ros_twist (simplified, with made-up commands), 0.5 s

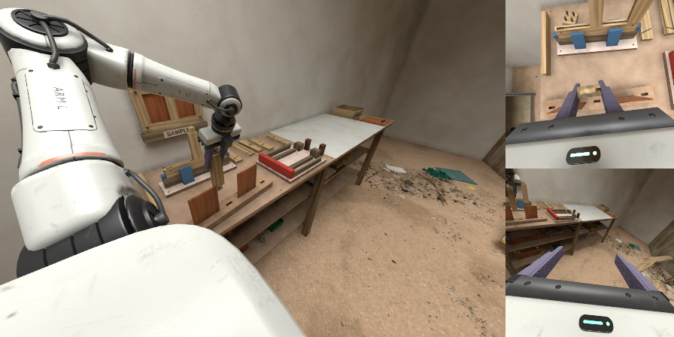R 374 -336 419, 65 66 -38, 75 -64 18, 128. L 293 606 221, -9 44 -89, 98 20 0, 45. Base. Head 57 33. Camera 119 74 543, 46 70 -54, 84 -55 0

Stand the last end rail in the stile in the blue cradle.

right_twist: {linear: {x: 0.000, y: 0.000, z: 0.000}, angular: {x: 0.00, y: 0.00, z: 0.00}}
right_gripper: {position: 0.128}
left_twist: {linear: {x: -0.118, y: 0.202, z: 0.062}, angular: {x: 0.01, y: 0.00, z: -0.07}}
left_gripper: {position: 0.035}
cmd_vel: {linear: {x: 0.000, y: 0.000}, angular: {z: 0.000}}
head: {pan: 0.00, tilt: 0.00}
